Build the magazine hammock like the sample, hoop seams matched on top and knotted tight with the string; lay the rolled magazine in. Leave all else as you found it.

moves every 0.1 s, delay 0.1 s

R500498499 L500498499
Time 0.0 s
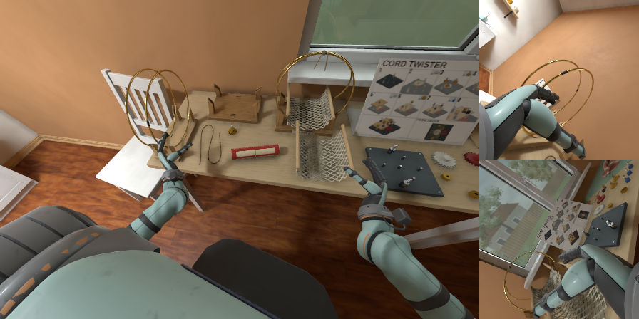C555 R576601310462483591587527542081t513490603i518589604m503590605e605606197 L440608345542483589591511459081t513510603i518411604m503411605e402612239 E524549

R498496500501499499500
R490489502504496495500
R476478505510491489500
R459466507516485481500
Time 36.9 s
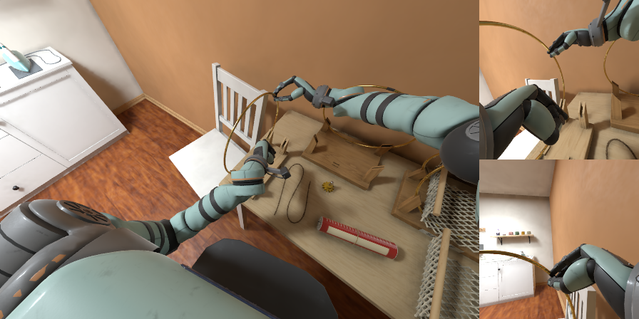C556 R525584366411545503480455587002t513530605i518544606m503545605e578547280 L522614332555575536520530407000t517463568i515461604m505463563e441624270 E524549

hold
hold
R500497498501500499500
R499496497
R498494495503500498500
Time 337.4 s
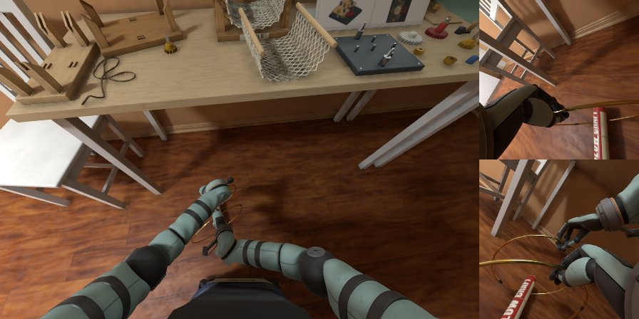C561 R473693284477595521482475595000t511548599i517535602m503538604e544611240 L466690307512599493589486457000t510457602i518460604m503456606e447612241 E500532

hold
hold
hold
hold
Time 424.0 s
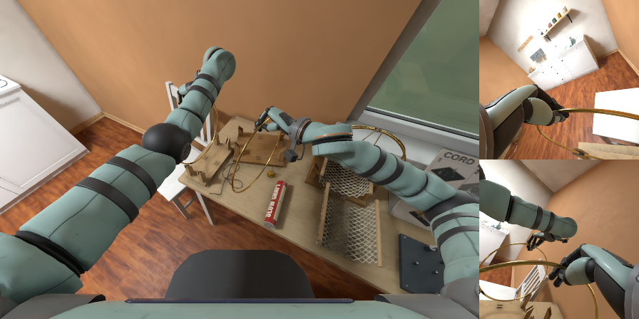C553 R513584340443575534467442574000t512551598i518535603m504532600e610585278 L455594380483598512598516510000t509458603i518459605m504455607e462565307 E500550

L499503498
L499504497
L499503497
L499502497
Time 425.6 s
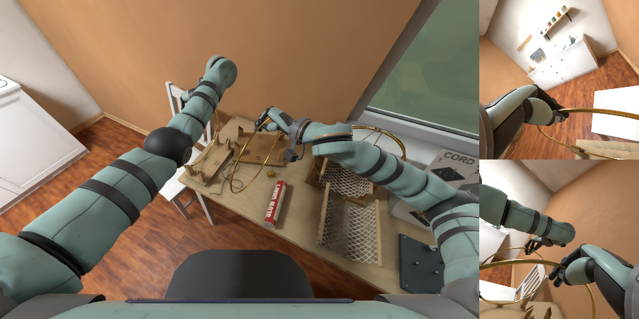C553 R513584340443575534467442574000t512551598i518535603m504532600e610585278 L456599380483598512598516510000t509458603i518459605m504455607e462567306 E500550

L499501497e498498501
Le500498500
hold
hold
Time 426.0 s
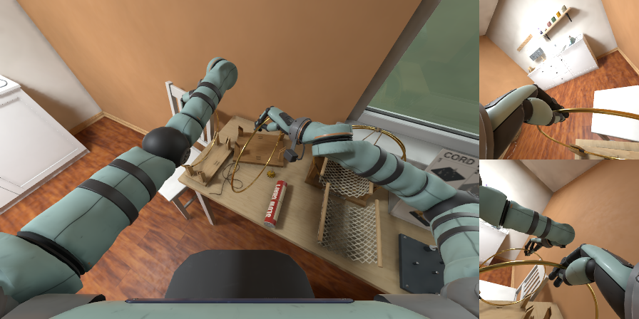C553 R513583340443575534467442574000t512551598i518535603m504532600e610585278 L456600380483598512598516510000t509458603i518459605m504455607e461567306 E500550

Lt501491496i499506497m500507496
Lt500497499i500502499m500502499
Lt500501500i500499500m500499500
Lt500501500m500498500
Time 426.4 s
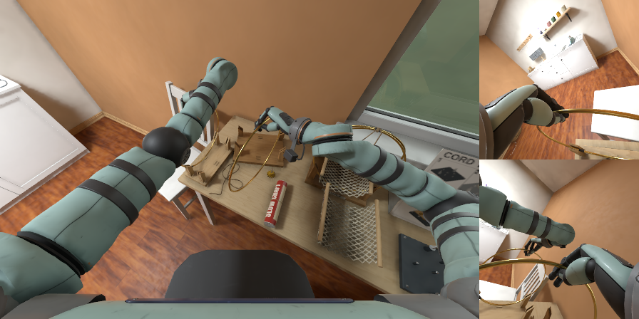C553 R513583340443575534467442574000t512551598i518535603m504532600e610585278 L456600380483598512598516510000t509459603i518459605m503455607e461568306 E500550

Lt500501500i500498501m500498500
Lt501502500i500496501m501498500
Lt502506500i500490501m500496499
Lt503515500i500484499m500492498
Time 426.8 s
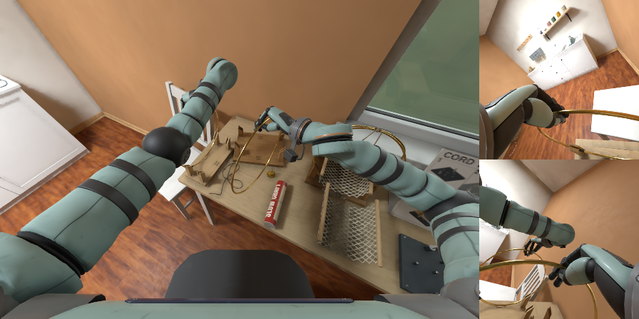C553 R513583340443575534467442574000t512551598i518535603m504532600e610585278 L456600380483598512598516510000t508460603i518458605m503452607e461568306 E500550

Lt505524500i500477497m500488499
Lt503523500i500481498m500484499
Lt502518501i500485500m500487500
Lt500509501i500493501
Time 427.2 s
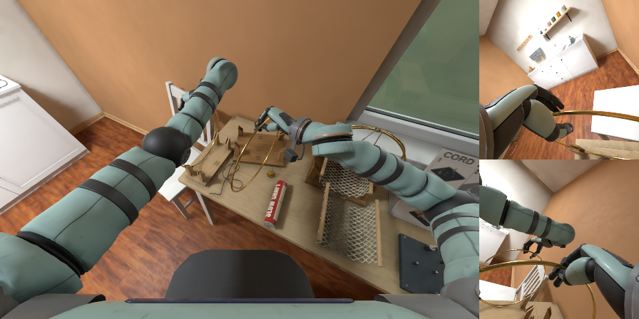C553 R513584340443575534467442574000t512551598i518535603m504532600e610585278 L456600380483598512598516510033t512483604i518437604m503438606e461567306 E500550

hold
hold
hold
hold
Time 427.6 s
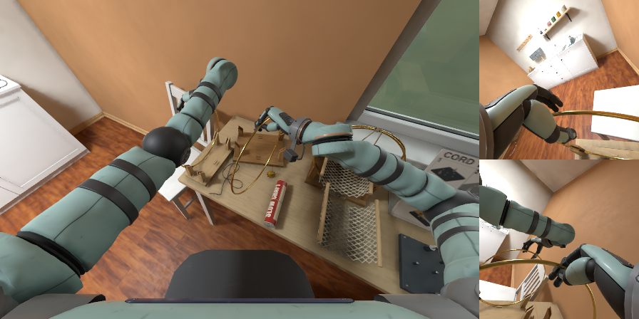C553 R513584340443575534467442574000t512551598i518535603m504532600e610585278 L456600380483598512598516510044t512489605i518432605m503433606e461567306 E500550

L499497497
L500490496
L501483495
L501480494501502500500e498503499
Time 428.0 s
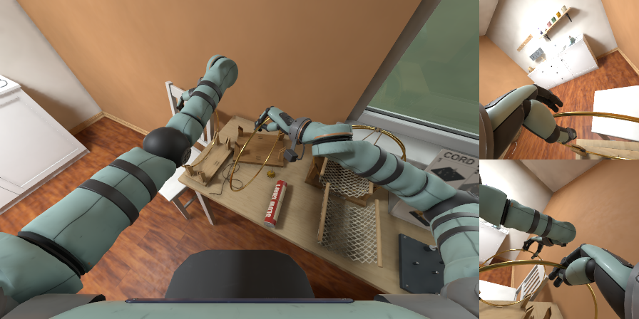C553 R513584340443575534467442574000t512551598i518535603m504532600e610585278 L456597379483598512598515510044t512489605i518432605m503433606e462568306 E500550

L499481492502504501500e495513497
L495484488504508500500e492529492
L491486484506511500500
L488486481508513500500
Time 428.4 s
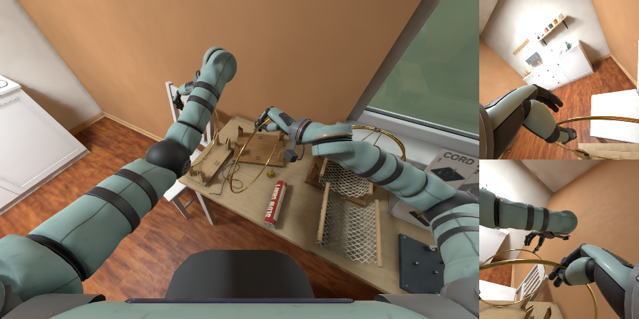C553 R513584341443575534467442574000t512551598i518535603m504532600e609585278 L456590376485597518599515502044t512489605i518432605m503433606e460575304 E500550

L487486479509515500500
L484487478509516500500e478533484
L480489478508516500500e476530483
L470492478508516500500e465528483
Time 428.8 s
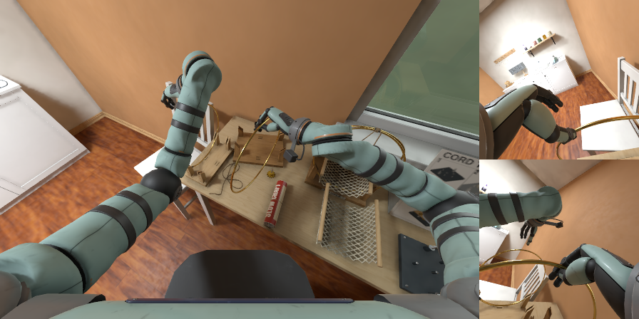C553 R513584341443575534467442574000t512551598i518535603m504532600e610586278 L450585368492594534597516481044t512489605i518432605m503433606e452592297 E500550

L461496477508515500500e451527481
R498498500501500499500 L457498477509515500500
R497498500 L456499476509516500500
R495498501 L456499476508516500500
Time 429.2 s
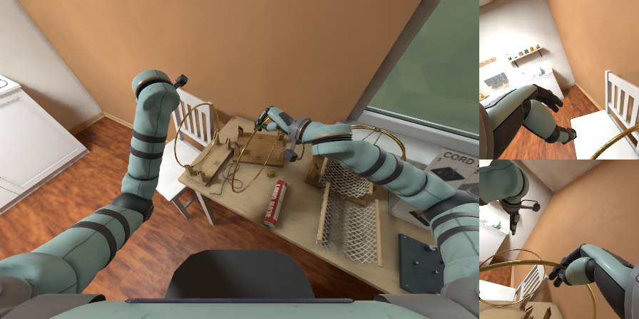C553 R513584341444575534467441574000t512551598i518535603m504532600e609585279 L434583359501588548590520461044t512489605i518432605m503433606e432604288 E500550

R495498501 L456499476508516499500e428502458
R494498503 L457499476508516499500e427495449
R492498504500499499500 L457498476508515499500e436491441
R491498506 L457498477509515499500
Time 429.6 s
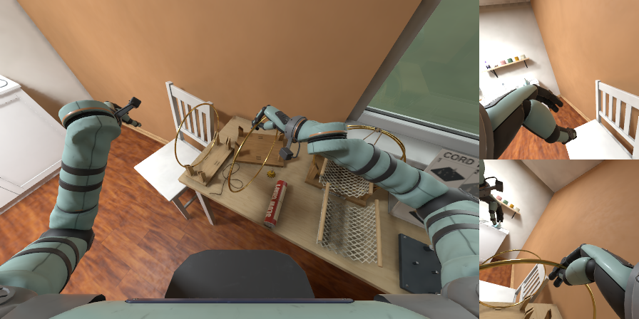C553 R510584343444575534466442574000t512551598i518535603m504532600e608586280 L415583350515581556578525443044t512489605i518432605m503433606e401606270 E500550

R489498508499499499500 L459498477509516499500
R486498510499499499500 L460498478509516500500
R485498511499499499500 L462498479508514500500
R483498512499498499500 L470498483507511499500
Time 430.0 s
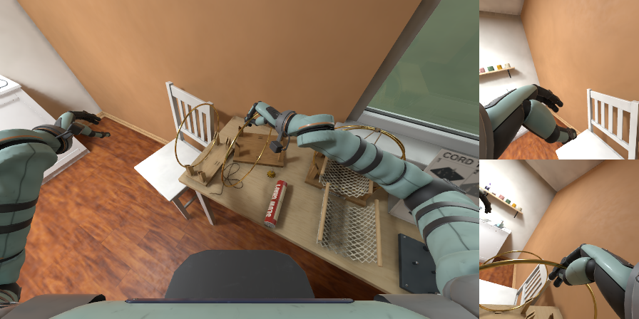C553 R505584347445577532464443574000t512551598i518535603m504532600e603585286 L398583340529574561563533430044t512489605i518432605m503433606e383601241 E500550

R481498514500498499500 L479498488506508499500
R479498516500498499500 L489498494
R478498517499498499500e479490519 L497498498501501500500
R477498517499498499500
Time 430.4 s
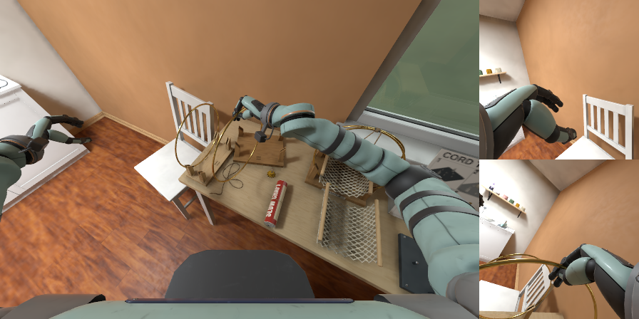C553 R496584354445578530461444573000t512551598i518535603m504532600e595583293 L390582336536570562557537426044t512489605i518432605m503433606e380598228 E500550

R476497518499498498500
R476497518499498498500
R476498517500498499500
R478499516500498499500
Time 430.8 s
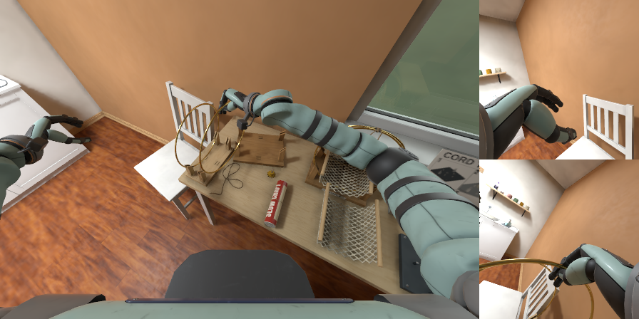C553 R484584362446580526457447573000t512551598i518535603m504532600e585578301 L390582336536570562556537426044t512489605i518432605m503433606e380598228 E500550

R480500515499498499500
R482501513499498499500
R485503511
R488504509500499499500
